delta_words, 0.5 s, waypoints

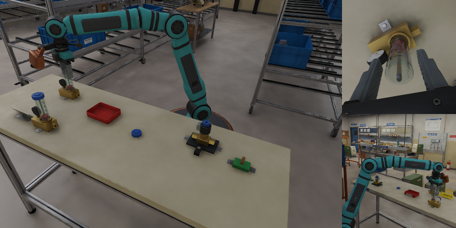R -495 488 1016, 0 100 0, 76 0 -65, 50. Base. Camera 620, 3 57 82, 100 -5 0

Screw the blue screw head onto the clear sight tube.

R right 1 up 31 near 1 ccw 1 B500500500
